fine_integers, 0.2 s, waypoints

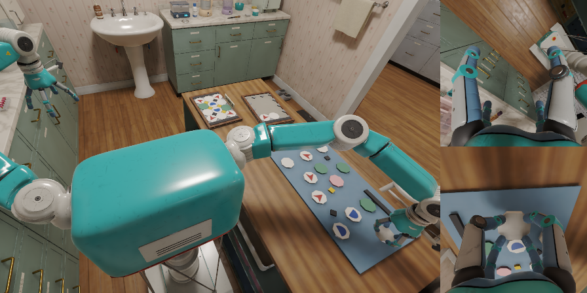R -337 -659 79, -1 1 -100, 75 67 0, 43, tips 0 -26 123, 30 0 123, 0 30 123, -29 0 123. L 498 282 274, 0 0 -100, 0 -100 0, 126, tips 0 73 123, 73 0 123, 0 -73 123, -73 0 123. Base. Camera -327 10 768, 60 -32 -74, -41 -91 6
-33737,-65869,7942,-12778,-28584,-86,4319,0,-2644,12277,2971,0,12305,0,3015,12340,-2933,0,12326,49797,28231,27392,31415,-2,-14,12610,0,7270,12313,7278,0,12309,0,-7277,12310,-7278,0,12309,0,0,0

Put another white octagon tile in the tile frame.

-33814,-65866,7916,-12780,-28583,-82,2850,0,-444,11177,-229,0,10605,0,-285,10640,367,0,10626,49712,28239,27425,31413,-1,-11,12610,0,7273,12311,7281,0,12308,0,-7278,12309,-7280,0,12308,712,0,0
